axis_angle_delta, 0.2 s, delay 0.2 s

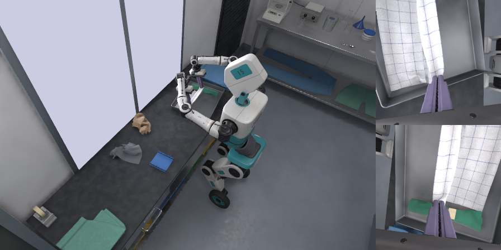R 517 -232 101, -32 -7 -94, 93 14 -33, 2. L 483 -5 102, -32 -6 -95, -93 -15 32, 2. Base. Camera -290 1231 1639, 33 -53 -78, -81 -58 6

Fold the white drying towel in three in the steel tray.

right position: -4.1 -0.7 -1.9; rotation: 0.28 -0.95 0.12 8.9; gripper: 0.0
left position: -4.4 -0.7 -2.0; rotation: 0.20 -0.97 0.10 8.8; gripper: 0.0
base: 0.0 0.0 0.0
